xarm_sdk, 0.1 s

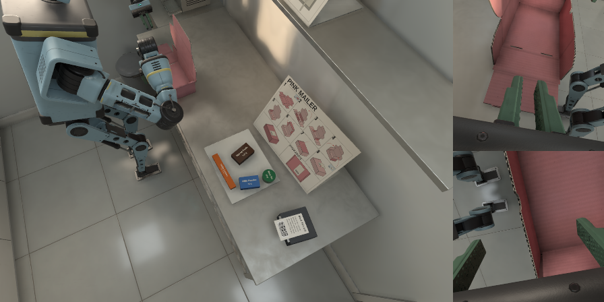R 313 -77 110, -2 13 -99, 100 1 -2, 110. L 391 272 125, 4 -86 -50, -100 -4 -1, 16. Base. Camera 243 -1005 1071, 19 39 -90, 90 -44 0
right.set_servo_cartesian([312.5, -76.8, 109.6, -179.0, -7.7, 90.7])
right.set_gripper_position(848)
left.set_servo_cartesian([391.2, 271.6, 124.8, -178.9, -59.9, -88.5])
left.set_gripper_position(121)
base.move(0.0, 0.0, 0.0)

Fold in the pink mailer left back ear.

right.set_servo_cartesian([312.1, -79.9, 98.6, -179.0, -7.7, 90.6])
right.set_gripper_position(539)
left.set_servo_cartesian([391.2, 271.6, 124.6, -178.9, -59.9, -88.4])
base.move(0.2, -0.2, 0.0)
